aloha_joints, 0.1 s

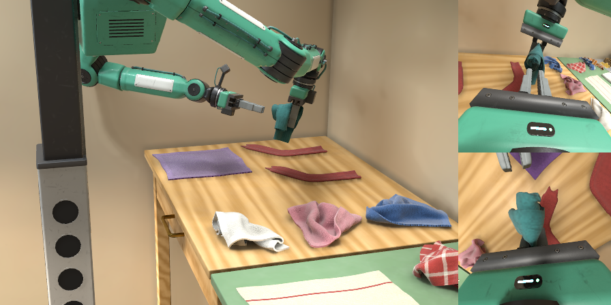R joints 58 -3 -78 58 69 -84 -89, 571 122 320, -21 11 -97, 54 84 -2, 9. L joints -17 34 -22 114 40 -6 -7, 482 175 357, 82 -53 -21, -50 -85 19, 13. Torso joints 885. Base. Camera -136 -1748 846, 25 92 -30, 97 -26 0
[-0.294, 0.589, -0.384, 1.991, 0.703, -0.113, -0.119, 0.12, 1.008, -0.057, -1.361, 1.004, 1.206, -1.475, -1.560, 0.08, 0.885, 0.000, 0.000, 0.000]

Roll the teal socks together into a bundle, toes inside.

[-0.295, 0.588, -0.383, 1.992, 0.703, -0.113, -0.119, 0.12, 1.005, -0.039, -1.364, 1.033, 1.198, -1.474, -1.549, 0.06, 0.885, 0.000, 0.000, 0.000]
